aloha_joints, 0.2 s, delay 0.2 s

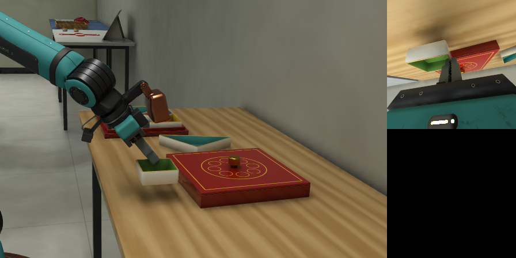R joints 69 -21 134 33 38 -54, 298 -413 82, 50 -37 -78, 60 80 0, 3. Camera -533 -1137 458, 78 57 -27, 60 -80 4
[1.206, -0.365, 2.339, 0.575, 0.660, -0.937, 0.03]

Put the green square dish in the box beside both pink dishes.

[0.929, -0.433, 2.349, 0.475, 0.658, -0.767, 0.00]
